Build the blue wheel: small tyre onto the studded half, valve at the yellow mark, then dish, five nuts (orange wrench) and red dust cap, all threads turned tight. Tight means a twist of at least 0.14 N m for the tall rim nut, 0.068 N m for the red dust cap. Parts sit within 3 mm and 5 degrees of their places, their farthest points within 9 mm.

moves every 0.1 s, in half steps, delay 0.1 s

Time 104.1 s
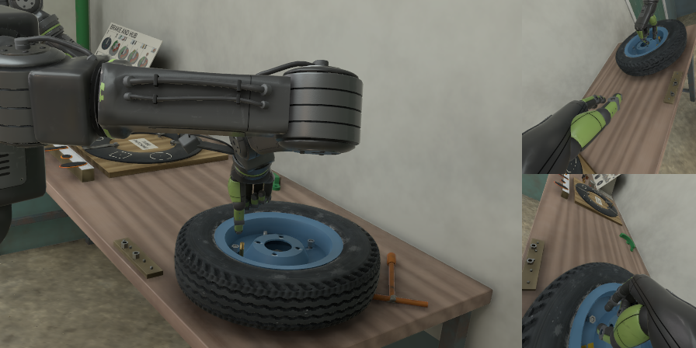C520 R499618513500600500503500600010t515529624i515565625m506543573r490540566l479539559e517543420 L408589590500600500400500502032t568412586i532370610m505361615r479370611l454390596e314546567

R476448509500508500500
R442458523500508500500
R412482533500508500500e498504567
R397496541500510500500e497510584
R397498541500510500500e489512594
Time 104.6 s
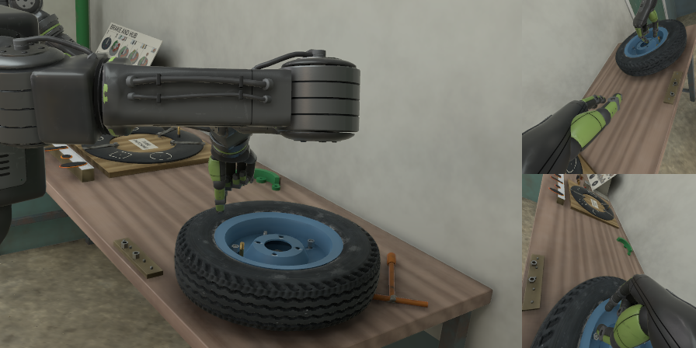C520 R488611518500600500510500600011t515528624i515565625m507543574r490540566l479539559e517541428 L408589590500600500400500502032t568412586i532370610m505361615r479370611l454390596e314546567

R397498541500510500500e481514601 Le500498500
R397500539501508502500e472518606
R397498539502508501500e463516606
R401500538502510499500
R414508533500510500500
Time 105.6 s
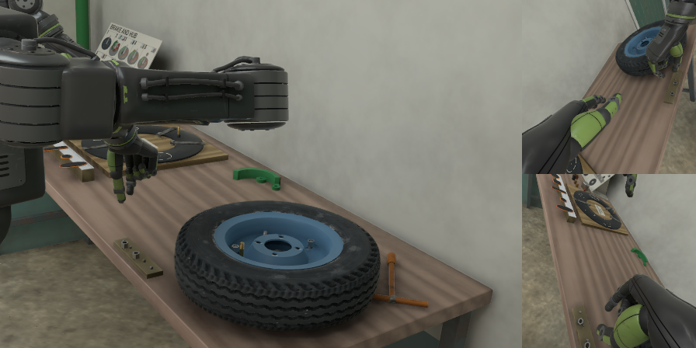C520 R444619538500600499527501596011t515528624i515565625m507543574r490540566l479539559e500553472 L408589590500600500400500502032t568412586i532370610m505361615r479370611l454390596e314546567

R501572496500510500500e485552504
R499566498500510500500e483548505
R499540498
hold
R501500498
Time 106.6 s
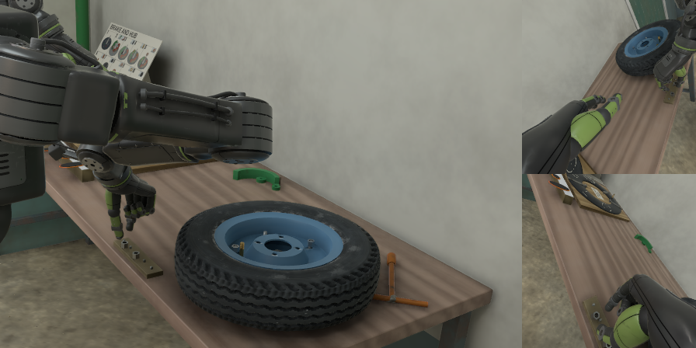C520 R444638538500600500537500593011t515528624i515565625m507543574r490540566l479539559e495566474 L408589590500600500400500502032t568412586i532370610m505361615r479370611l454390596e314546567

R500522506502510499500
R500520500502504499500
R499516498
R499508498
hold
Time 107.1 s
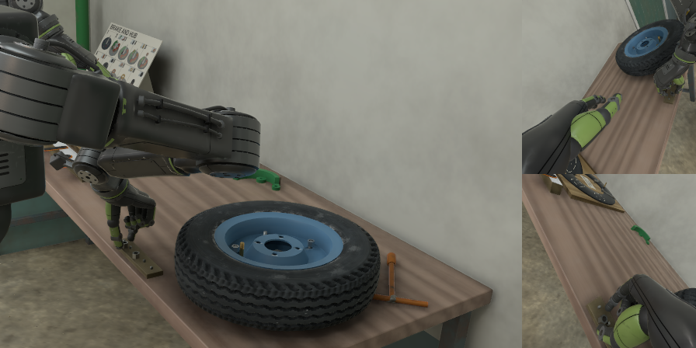C520 R444644541500600500545500589011t515528624i515565625m507543574r490540566l479539559e492572475 L408589590500600500400500502032t568412586i532370610m505361615r479370611l454390596e314546567

hold
Rt500505500i500496500
hold
Rt500505500i500496500
Rt500505500i500495500
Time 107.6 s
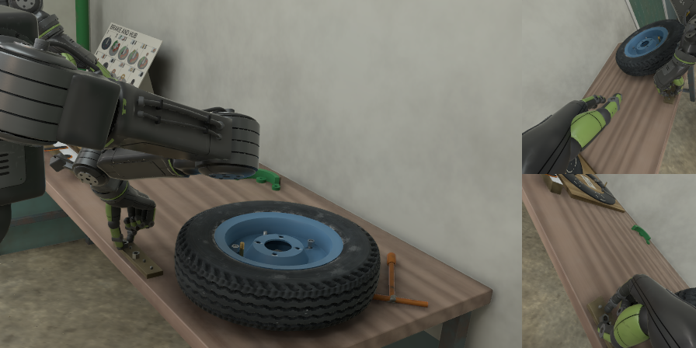C520 R444644541500600500545500589006t515532624i515562625m507543574r490540566l479539559e492572475 L408589590500600500400500502032t568412586i532370610m505361615r479370611l454390596e314546567

Rt500505500
Rt500505500i501495500
Rt500502499i500497499
Rt501506497i501493497m500500498r500500498l500500498
Rt501507497i501492497m500500497r500500497
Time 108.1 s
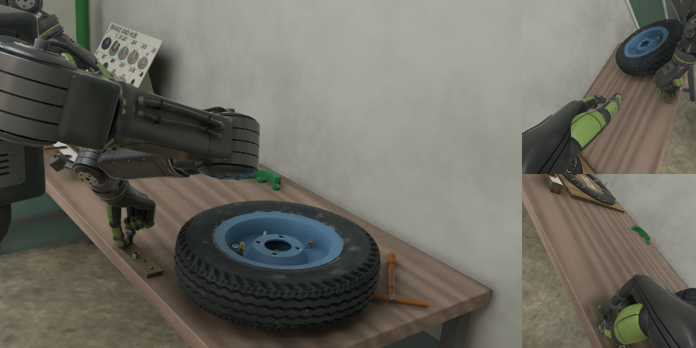C520 R444644541500600500545500589002t515535625i516559626m507544574r490540566l479539559e492572475 L408589590500600500400500502032t568412586i532370610m505361615r479370611l454390596e314546567

R501492498t501509498l501500497
R501484498m500500497r500500497e502486506
R501480498t501508498m500500497r500500497l501501498
R499478496m500500497l500500498
R499472496i501492498m500500497r500500497l500500498
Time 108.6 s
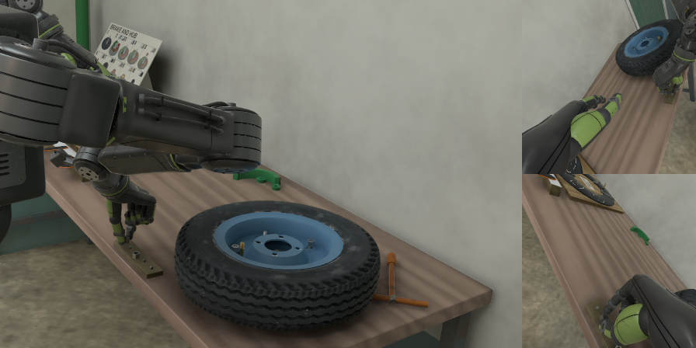C520 R444642541500600500545500589001t515536624i516559625m507544570r491540562l479540555e492570475 L408589590500600500400500502032t568412586i532370610m505361615r479370611l454390596e314546567

R499468498
R499478498m500500497r499501498l500501498
hold
hold
R501462498500502500500m500501498r500501499l500501499
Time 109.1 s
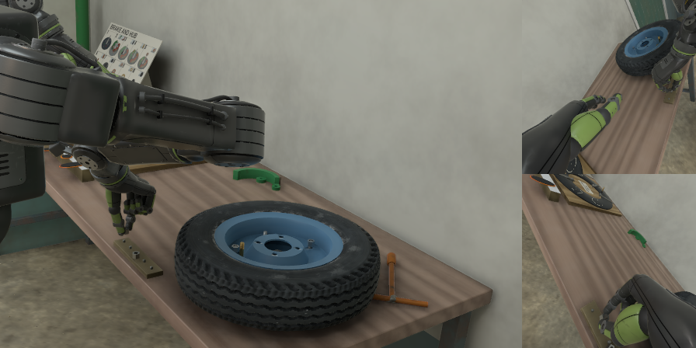C520 R444637541500600500545500589001t515536624i516559626m507544566r490541559l479541553e493568476 L408589590500600500400500502032t568412586i532370610m505361615r479370611l454390596e314546567

R501426498500504500500e508456508
R501410498500504500500e510446507
R503414497500504500500e509454504
R516426491500504500500e515458494
R531440483500504500500
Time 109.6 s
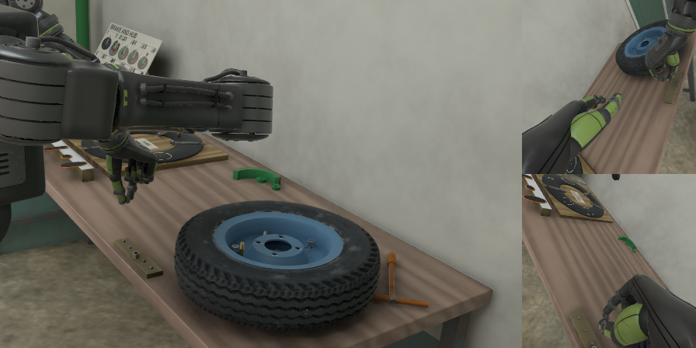C520 R444618540500600501548499588001t515536624i516559626m507545564r490542558l478541552e495558476 L408589590500600500400500502032t568412586i532370610m505361615r479370611l454390596e314546567

R553460475500504500500
R572478467
R585488462500504500500e549480430
R592494457
R594498457500504500500
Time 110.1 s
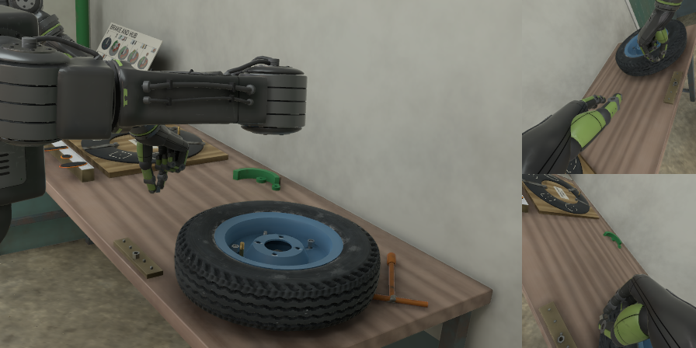C520 R462611533500600501551499586001t515536624i516559626m507545564r490542558l478541552e506551464 L408589590500600500400500502032t568412586i532370610m505361615r479370611l454390596e314546567

R593500455500504500500
R593500455500504500500e528490413
R596500456499504498500e523488412
R596498458499504498500e517490414
R596500456500504500500e513490413
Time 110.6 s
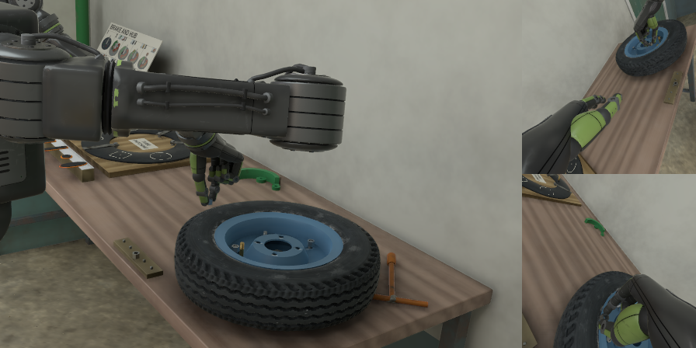C520 R487611521500600500554499584001t515536624i516559626m507545564r490542558l478541552e515548439 L408589590500600500400500502032t568412586i532370610m505361615r479370611l454390596e314545566

R594498457500504500500e507490421
R594498457500504500500e502490427
R594496457500504500500
R596498456500504500500
R596500456500504500500
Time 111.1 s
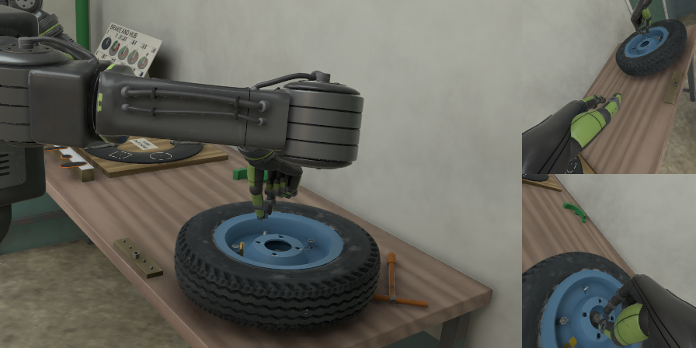C520 R512611510500600500557500582001t515536624i516559626m507545564r490542558l478541552e516546418 L408589590500600500400500502032t568412586i532370610m505361615r479370611l454390596e314546566

R591502460500504500500
R570514468501504498500
R549530476501504498500
R525548487500504500500e500512500
R509556493500504500500
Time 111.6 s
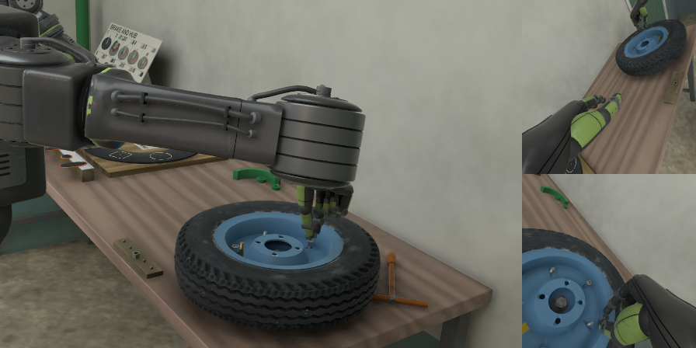C520 R531616501500600501560499580001t515536624i516559626m507545564r490542558l478541552e515547407 L408589590500600500400500502032t568412586i532370610m505361615r479370611l454390596e314546567

R499536498
R498512499500502500500
hold
hold
hold
hold
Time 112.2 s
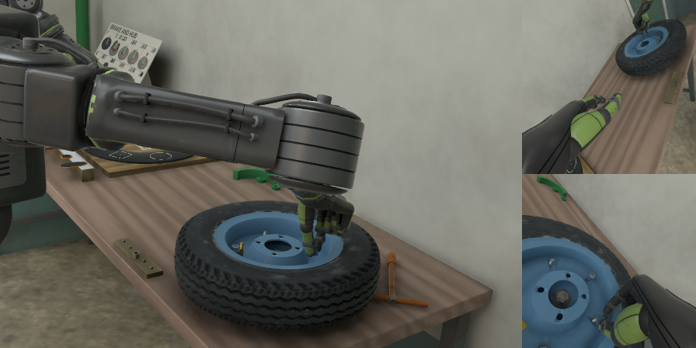C520 R532622501500600500562500579001t515536624i516559626m507545564r490542558l478541552e515550409 L408589590500600500400500502032t568412586i532370610m505361615r479370611l454390596e314546567

hold
R498498499
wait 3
R501512502
R501524504
R501524502
R500514500
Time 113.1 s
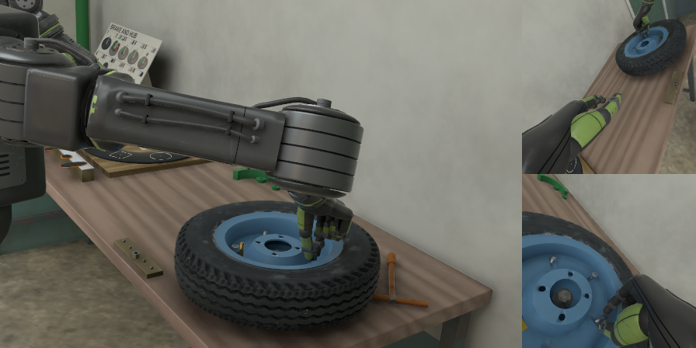C520 R532626502500600500562500579001t515536624i516559626m507545564r490542558l478541552e515551410 L408589590500600500400500502032t568412586i532370610m505361615r479370611l454390596e314546567

R499508498
R499506496
R499504498
hold
hold
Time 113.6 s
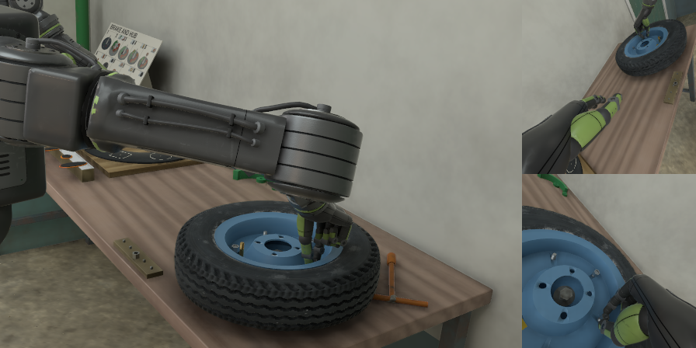C520 R532628502500600500562500579001t515536624i516559626m507545564r490542558l478541552e515552410 L408589590500600500400500502032t568412586i532370610m505361615r479370611l454390596e314546567

hold
R499502498
R499504498t501505498i501494498r500501499
Rt500502499i500498499r500500499
R498500499t500499500i500501500r500499500
Rt500497500i499504500r500500501
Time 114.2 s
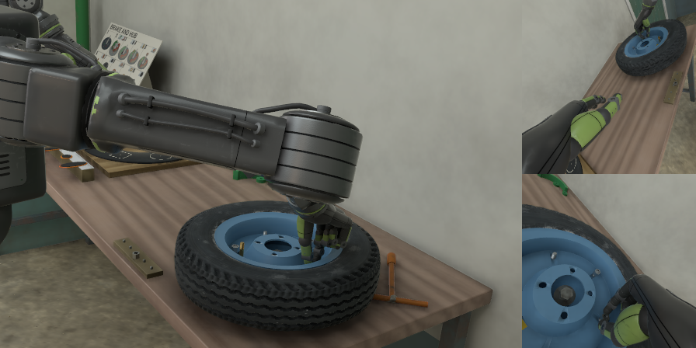C520 R532629502500600500562500579002t515535624i516559625m507545564r490542558l478541552e515553411 L408589590500600500400500502032t568412586i532370610m505361615r479370611l454390596e314546567

Rt500495500i499505500
Rt500495500i499505500m500500502r500500502l500500502
Rt500497500i500503500m500497505l500500503
Ri500501500m500499504r500497504l501498505
R501496496r500498504l501498504
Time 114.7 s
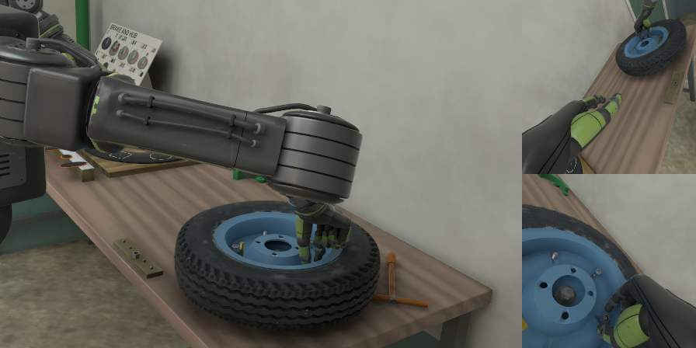C520 R532629502500600500562500579010t515529624i515565626m507544566r490541560l478541554e515553411 L408589590500600500400500502032t568412586i532370610m505361615r479370611l454390596e314546567

R501484498i500499500m499500502
R499470498r500500502l500500502
R498450494m500500502r500500502l500500502
R499438490500498500500m500500502
R500456492m500500502r500501501
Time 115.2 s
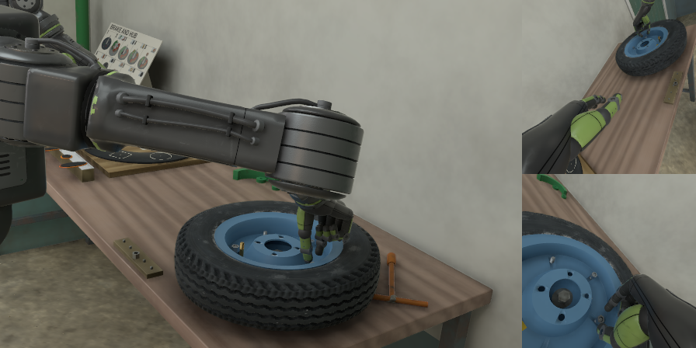C520 R532624501500600500562500579009t515529624i515565626m506543570r490539564l479539559e515551409 L408589590500600500400500502032t568412586i532370610m505361615r479370611l454390596e314546567

R498482494m500500502r500501501
Rm500500502
Rm500500502
R498494501500502500500t501499500i500501500e502492506
R490470501500510500500m500501502e502486506
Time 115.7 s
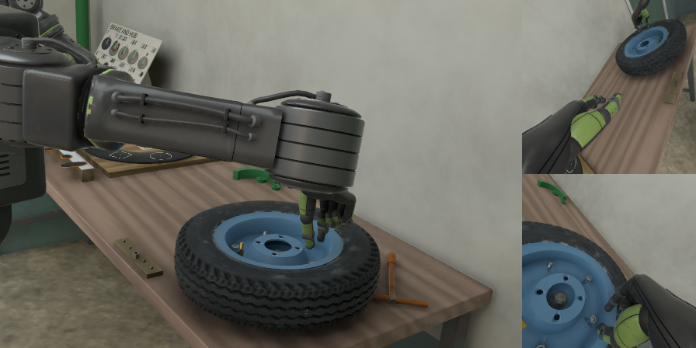C520 R532618500500600500561500579009t515529624i515564626m506543573r490540566l479539559e515548407 L408589590500600500400500502032t568412586i532370610m505361615r479370611l454390596e314546567

R477448507500516500500t500499500m500501501e502484508
R446460515500518500500e505490524
R418482525500520500500e508494550
R404496529500520500500
R400498530500520500500
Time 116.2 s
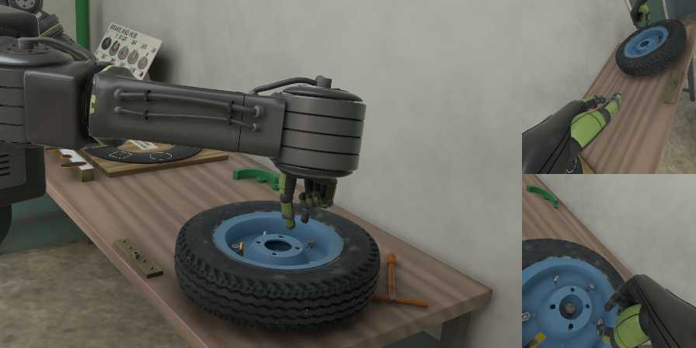C520 R521611504500600500571500570011t515528624i515566626m506544574r490540566l479539559e516545412 L408589590500600500400500502032t568412586i532370610m505361615r479370611l454390596e314546567

R400498530500520500500
R400498530500520500500
R400498530498520501500e490512605
R400498530499520502500e480510612
R402498530501520502500e469512613
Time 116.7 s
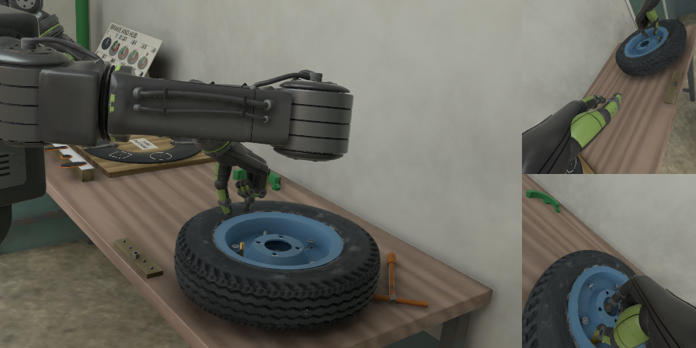C520 R495611513500600500583500556011t515528624i515566626m506544574r490540566l479539559e516549436 L408589590500600500400500502032t568412586i532370610m505361615r479370611l454390596e314546567

R402500528500520500500e463516610
R402498528500520500500e450516612
R402498530500520500500e438502613
R404500529500520500500e431482609
R410504527500518500500e428470597
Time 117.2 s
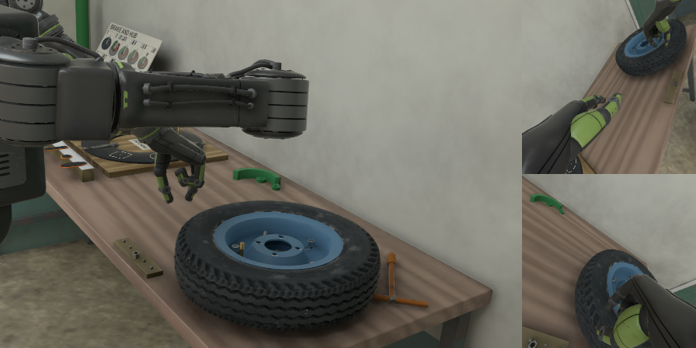C520 R469611522500600500592500539011t515528624i515566626m506544574r490540566l479539559e505552466 L408589590500600500400500502032t568412586i532370610m505361615r479370611l454390596e314546567

R425514521501520502500e430488578
R442526516501520502500e444520553
R465542508500520500500e462562527
R484554502500520500500e471588508
R496564499501520502500e477594494
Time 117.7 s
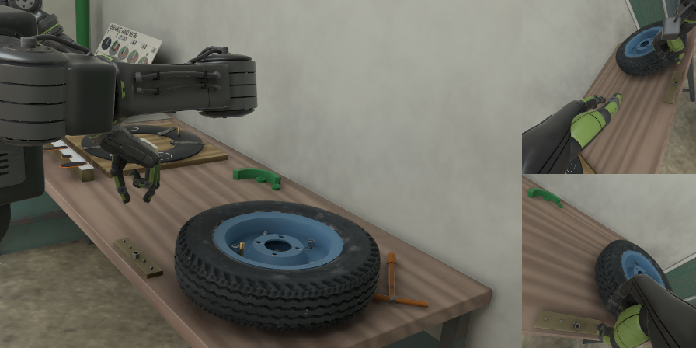C520 R451616528501600500598499522011t515528624i515566626m506544574r490540566l479539559e489554484 L408589591500600500400500502032t568412586i532370610m505361615r479370611l454390596e314546567

R498566499501518502500e477594486
R499566498502518499500e474588482
R499562498502518499500e473574485
R499536498502512499500e481540493
hold
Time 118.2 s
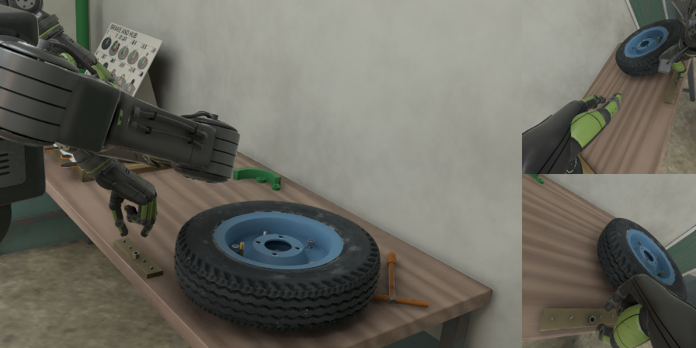C520 R450634529500600500600500504011t515528624i515566626m506544574r490540566l479539559e483578480 L408589590500600500400500502032t568412586i532370610m505361615r479370611l454390596e314546567

R501498498
R501498496500500500500
R501500498
R504514501500494500500e498514492
R507528504500490500500e496528485
R507528502500492500500e496526485
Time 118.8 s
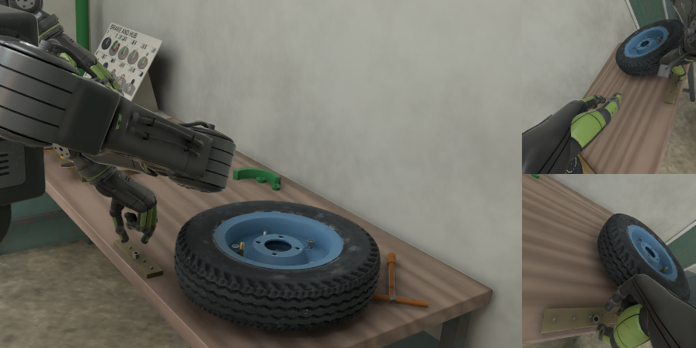C520 R450637529500600500600500504011t515528624i515566626m506544574r490540566l479539559e482580479 L408589590500600500400500502032t568412586i532370610m505361615r479370611l454390596e314546567

R502522499e495522489
R499518498502498499500e493520491
R499514498e493518491
R499508498e495510495
hold
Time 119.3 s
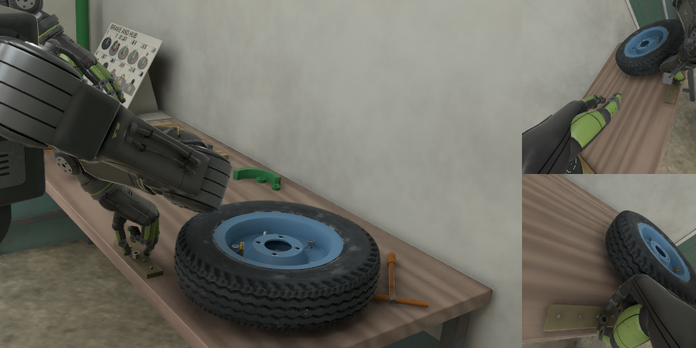C520 R451644529500600500600500508011t515528624i515566626m506544574r490540566l479539559e480587476 L408589590500600500400500502032t568412586i532370610m505361615r479370611l454390596e314546567

hold
Rt500505500i500495500
hold
Ri500494500
Rt500504500i501493500
Rt500504500i501493500
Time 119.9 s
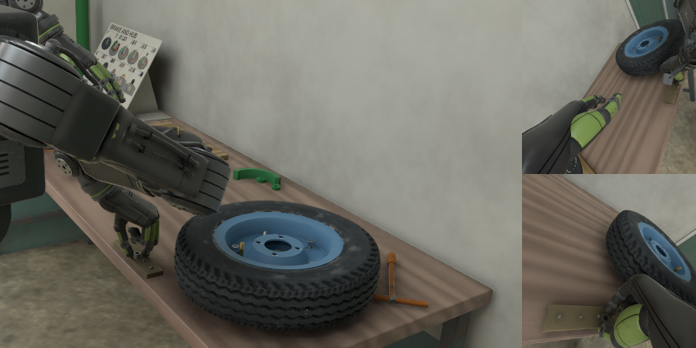C520 R451644530501600500600499508005t515533624i515562626m506544574r490540566l479539559e480587476 L408589590500600500400500502032t568412586i532370610m505361615r479370611l454390596e314546567

Rt500504500i501492499
Rt500502499i501494498
Rt501507497i502491496m500500497r500500498l500500498
R499498498t501508497i501492497r500500497
R499492498t501510498i501492498m500500497l501500497
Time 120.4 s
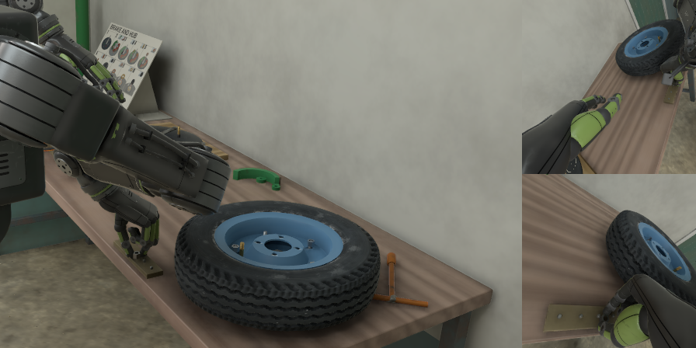C520 R451644530501600500600499508002t515533624i516557626m506544574r490540565l479539559e480587476 L408589590500600500400500502032t568412586i532370610m505361615r479370611l454390596e314546567

R499486498t501508498m500500497r500500497
R501480498m500500497r500500497l501501498
R501478498i502491497m500500497l500500498
R501472498m500500497r500500497l500500498
R501468496e507480510
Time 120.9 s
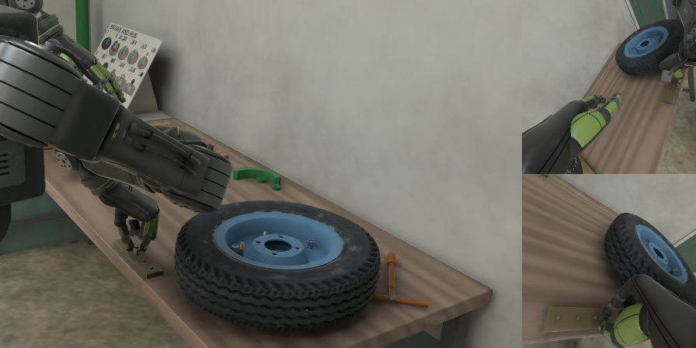C520 R451641530500600500600500508001t515534624i516557626m507544569r490540561l479540555e481586476 L408589590500600500400500502032t568412586i532370610m505361615r479370611l454390596e314546567

R501478496m500500497r500501498l500501498e507480509
hold
R499498498
Rm500501499r499501499l500501499
R499492498
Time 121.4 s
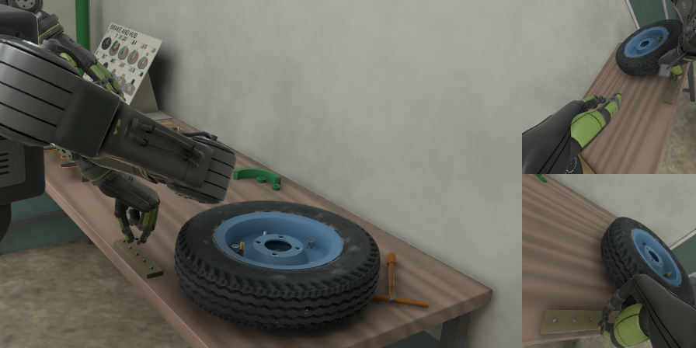C520 R451637530500600500600500508002t515534624i517557626m507544565r491541558l479541553e482583477 L408589590500600500400500502032t568412586i532370610m505361615r479370611l454390596e314546567

R499464498500498500500e511460518
R499432498500494500500e523422529
R501414498498494501500e525408528
R503416497498494501500e519412522
R516426498500494500500e520410513
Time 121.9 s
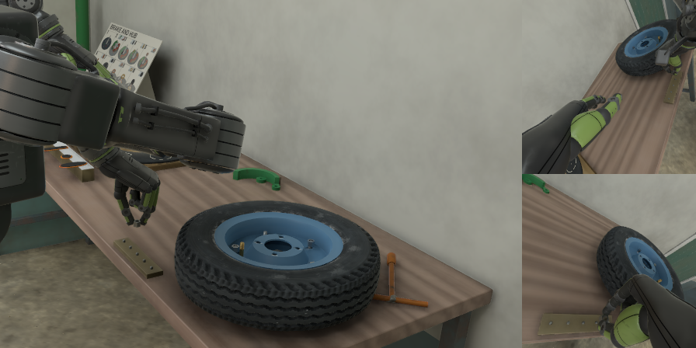C520 R451625530500600500599500511002t515534624i517557626m507545564r490541558l478541552e486570481 L408589590500600500400500502032t568412586i532370610m505361615r479370611l454390596e314546567

R531438498500496500500e525412501
R554458499500496500500e535418484
R573474500498494501500t502508498i500492498r500501500e541424470
R590486502498494501500e544446458
R599494503500494500500e546472450
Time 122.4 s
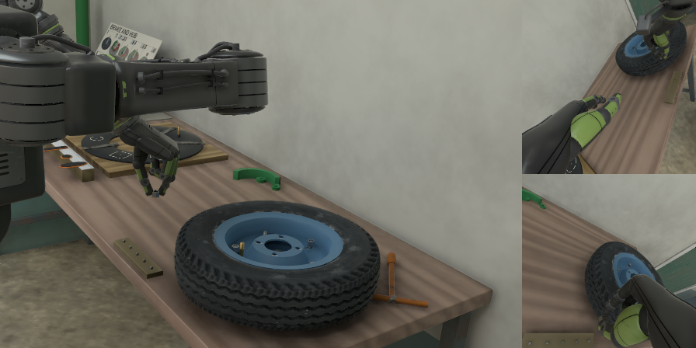C520 R462611530500600500599500516002t515534624i516557626m507545564r490542557l478541552e494548479 L408589590500600500400500502032t568412586i532370610m505361615r479370611l454390596e314546567

R603498504502494499500e543488446
R601498505502494499500e536488450
R602498502
R601498503500496500500
R601500503500494500500e526510453
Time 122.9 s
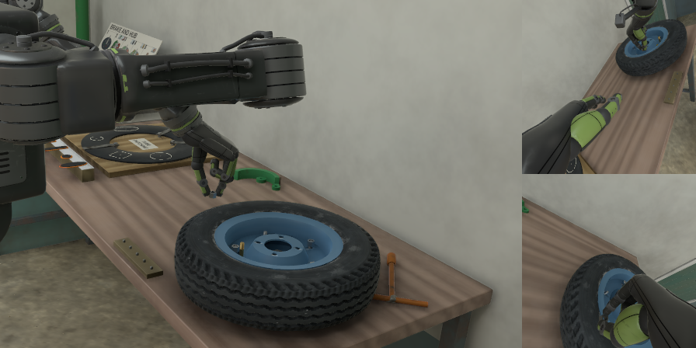C520 R489611531500600500598500520002t516534624i516557626m507545564r490542558l478541552e505542465 L408589590500600500400500502032t568412586i532370610m505361615r479370611l454390596e314545567

R596502502502494499500
R577514501502494499500
R554526501501494498500
R529546500499494498500
R510554497500496500500
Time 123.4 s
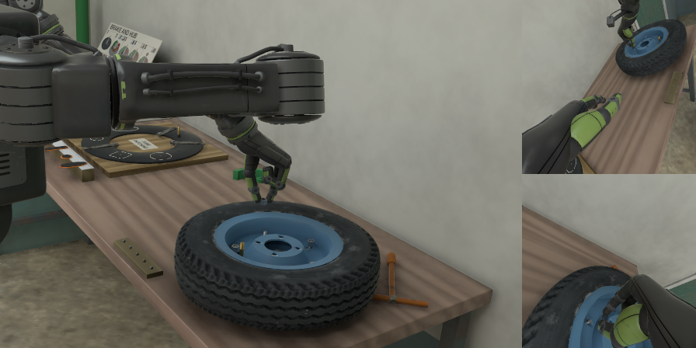C520 R511614532500600500597500526002t516534624i516557626m507545564r490542558l478541552e510545455 L408589590500600500400500502032t568412586i532370610m505361615r479370611l454390596e314546566

R499538496
hold
hold
hold
hold
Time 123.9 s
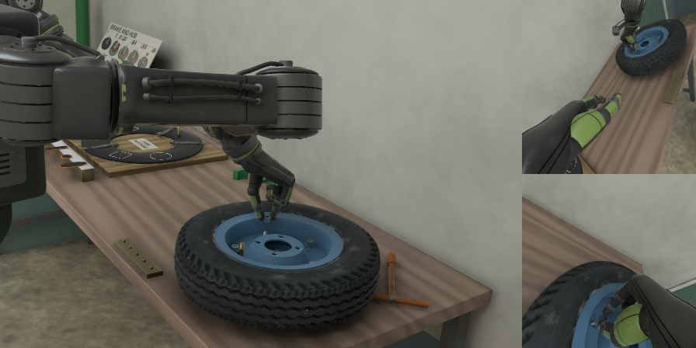C520 R512622532500600500596500527002t516534624i516557626m507545564r490542558l478541552e510550455 L408589590500600500400500502032t568412586i532370610m505361615r479370611l454390596e314546566

R499512498e499502502
R499526498e496510507
R497526497
R498518499
R499512498
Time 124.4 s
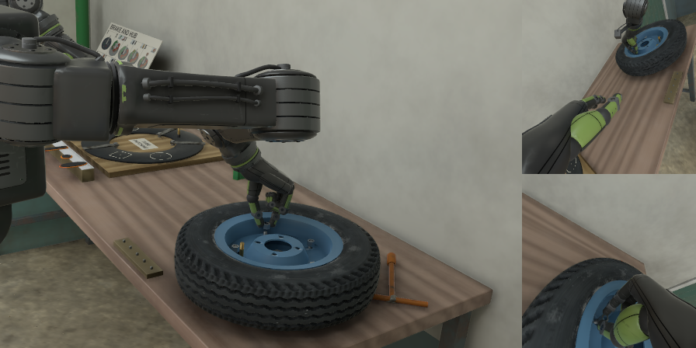C520 R512626532500600500596500527002t516534624i516557626m507545564r490542558l478541552e510551456 L408589590500600500400500502032t568412586i532370610m505361615r479370611l454390596e314546567

R499508498
hold
hold
Rt500508498
hold
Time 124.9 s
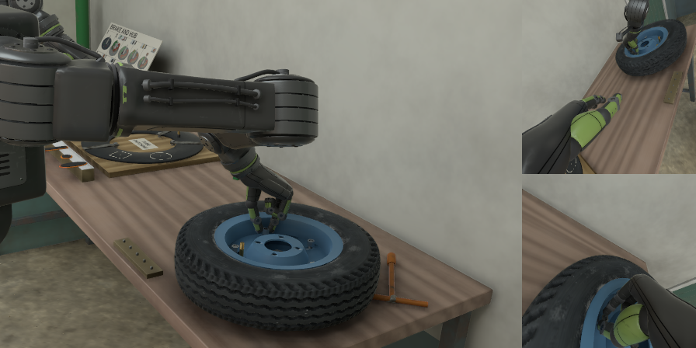C520 R512628532500600500596500527002t516534624i516557626m507545564r490542558l478541552e509553456 L408589590500600500400500502032t568412586i532370610m505361615r479370611l454390596e314546566

R501498496
R501502496
R499504496502498499500t500506499i501493498
R499504498t500502499i500498499
Rt500499500i500501500
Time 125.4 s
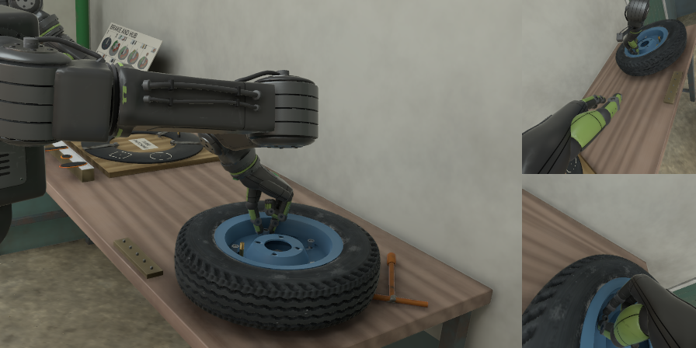C520 R512629532500600500596500528002t515534625i516557626m507545564r490542558l478541552e509553456 L408589590500600500400500502032t568412586i532370610m505361615r479370611l454390596e314546566

Rt500497500i499503500
Rt500495500i499505500
Rt500493500i499509499m500500502r500498503l500499502
Rt500497500i500506499m500497505r500497504l501497503
Rt500501499i500502499m500499504r500499506l501498504
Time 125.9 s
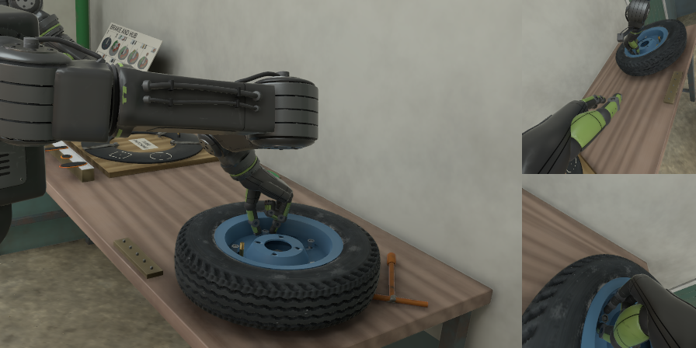C520 R512629532500600500596500528010t515529625i515562626m507545565r490542558l478541553e509554456 L408589590500600500400500502032t568412586i532370610m505361615r479370611l454390596e314546566

R499494498t500502500r500500505l501498503
R499484498m500500502l500500502
R499470496m500500502r500500502l500500502
R498450492r500500502
R497438488m500500502l500500502e507462490
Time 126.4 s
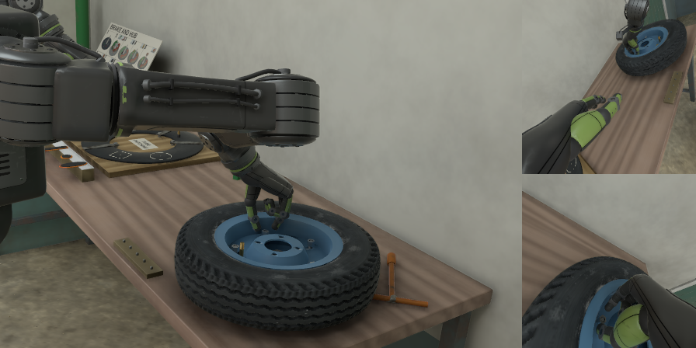C520 R512626532500600500596500528010t515529625i515565625m507543570r490540565l479539557e510552456 L408589590500600500400500502032t568412586i532370610m505361615r479370611l454390596e314546567

R497456490
Rm499500502
R499498498m499500502
Rm500500502
R499494498500498500500 L508498498
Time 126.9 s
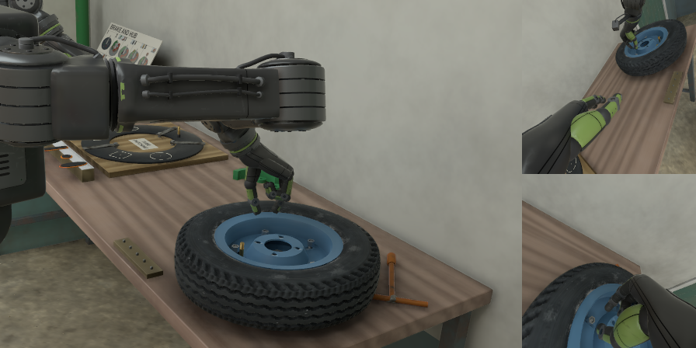C520 R511618531500600500596500528010t515529625i515565625m506543572r490540566l478539559e511547454 L408589590500600500400500502032t568412586i532370610m505361615r479370611l454390596e314546567

R500474494500484500500m500501501 L539506499500492500500
R503452487500470500500 L576514504500484500500
R510452468500464500500 L595520504500480500500
R514462448500462500500m500500501 L597520506502480499500
R516468433500462500500 L597520506502480499500
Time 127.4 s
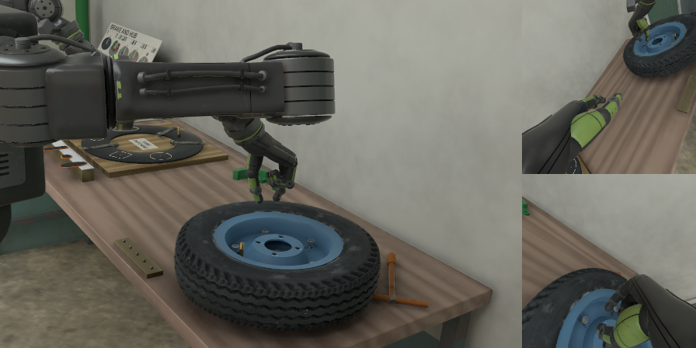C520 R512611528500600500589500545010t515529625i515565625m506544574r490540566l478539559e514542446 L421592592500600500400500492032t568412586i532370610m505361615r479370611l454390596e324550573

R517470427500462500500e514480396 L597518506502480499500
R518470424500462500500e507482392 L595518506502480499500
R518472424500462500500e499486392 L595518506502482499500
R518474424501462502500e491490393 L595522506500482500500
R519472426501462502500 L598520508500480500500
